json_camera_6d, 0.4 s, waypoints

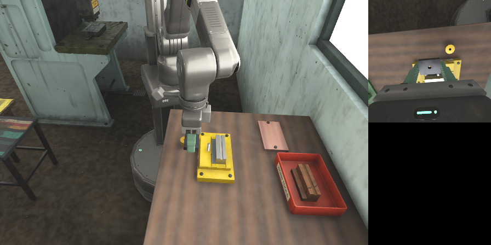R 21 48 674, 0 76 65, 8 -65 76, 55. Camera 568, 0 -76 -65
{"arm": {"position": [0.021, 0.048, 0.674], "rotation": [-0.997, -0.056, 0.059, 0.081, -0.645, 0.759], "gripper": 0.055}}

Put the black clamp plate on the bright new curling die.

{"arm": {"position": [0.071, 0.040, 0.693], "rotation": [-0.997, -0.055, 0.059, 0.080, -0.647, 0.759], "gripper": 0.045}}
